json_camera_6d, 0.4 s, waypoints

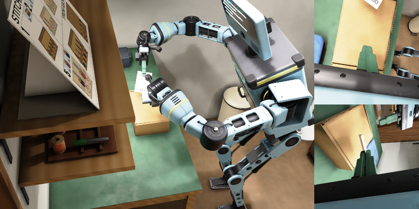R -68 -169 1754, 3 92 -39, 6 -39 -92, 0. L -26 -9 1609, -14 29 95, 98 -11 18, 0. Base. Camera 1255, 5 -73 -68
{"right": {"position": [-0.068, -0.169, 1.754], "rotation": [0.998, -0.005, 0.066, 0.058, -0.388, -0.920], "gripper": 0.000}, "left": {"position": [-0.026, -0.009, 1.609], "rotation": [-0.158, -0.951, 0.266, 0.978, -0.113, 0.177], "gripper": 0.000}, "base": [0.000, 0.000, 0.000]}

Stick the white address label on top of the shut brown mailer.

{"right": {"position": [-0.054, -0.096, 1.702], "rotation": [0.929, -0.233, 0.286, 0.181, -0.388, -0.904], "gripper": 0.000}, "left": {"position": [-0.035, -0.016, 1.653], "rotation": [-0.158, -0.951, 0.265, 0.977, -0.112, 0.179], "gripper": 0.000}, "base": [0.000, 0.000, 0.000]}
